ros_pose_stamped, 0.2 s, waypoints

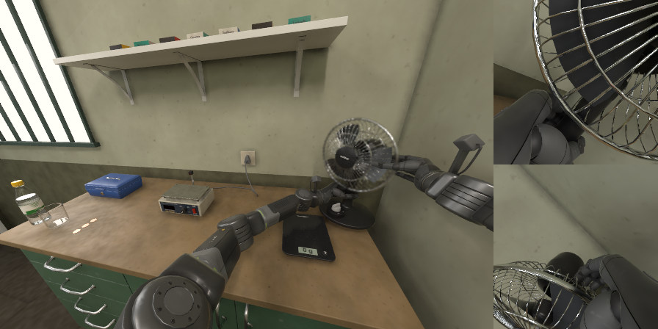R 684 268 304, 12 99 -12, 99 -12 -1, 73, tips 14 3 125, 20 91 125, 3 92 125, -13 92 121, -28 89 109. L 736 345 122, 57 -80 -16, -82 -55 -16, 1, tips 15 -42 122, 20 -62 123, 4 -54 124, -12 -60 121, -28 -69 109. Camera 74 84 506, 48 80 -37, 85 -53 -5
right_pose: {position: {x: 0.6844, y: 0.2679, z: 0.3043}, orientation: {x: -0.563, y: -0.491, z: -0.495, w: 0.443}}
right_gripper: {position: 0.0735}
right_thumb: {thumb_x: 0.0139, thumb_y: 0.0032, thumb_z: 0.1246}
right_index: {index_x: 0.0195, index_y: 0.0915, index_z: 0.1253}
right_middle: {middle_x: 0.0027, middle_y: 0.0918, middle_z: 0.1253}
right_ring: {ring_x: -0.0128, ring_y: 0.0916, ring_z: 0.1214}
right_little: {little_x: -0.0279, little_y: 0.0887, little_z: 0.1091}
left_pose: {position: {x: 0.7359, y: 0.3446, z: 0.1218}, orientation: {x: 0.644, y: -0.403, z: 0.600, w: 0.249}}
left_gripper: {position: 0.0007}
left_thumb: {thumb_x: 0.0152, thumb_y: -0.0425, thumb_z: 0.1217}
left_index: {index_x: 0.0201, index_y: -0.0619, index_z: 0.1234}
left_middle: {middle_x: 0.0042, middle_y: -0.0544, middle_z: 0.1235}
left_ring: {ring_x: -0.0118, ring_y: -0.0600, ring_z: 0.1207}
left_little: {little_x: -0.0279, little_y: -0.0687, little_z: 0.1087}

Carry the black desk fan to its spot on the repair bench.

right_pose: {position: {x: 0.6856, y: 0.2649, z: 0.3105}, orientation: {x: -0.561, y: -0.491, z: -0.501, w: 0.440}}
right_gripper: {position: 0.0590}
right_thumb: {thumb_x: 0.0171, thumb_y: 0.0411, thumb_z: 0.1192}
right_index: {index_x: 0.0200, index_y: 0.0715, index_z: 0.1247}
right_middle: {middle_x: 0.0038, middle_y: 0.0810, middle_z: 0.1244}
right_ring: {ring_x: -0.0126, ring_y: 0.0865, ring_z: 0.1216}
left_pose: {position: {x: 0.7354, y: 0.3477, z: 0.1287}, orientation: {x: 0.643, y: -0.404, z: 0.602, w: 0.245}}
left_gripper: {position: 0.0005}
left_thumb: {thumb_x: 0.0182, thumb_y: -0.0668, thumb_z: 0.1091}
left_index: {index_x: 0.0200, index_y: -0.0487, index_z: 0.1191}
left_middle: {middle_x: 0.0043, middle_y: -0.0517, middle_z: 0.1224}
left_ring: {ring_x: -0.0124, ring_y: -0.0584, ring_z: 0.1202}
left_little: {little_x: -0.0268, little_y: -0.0660, little_z: 0.1083}
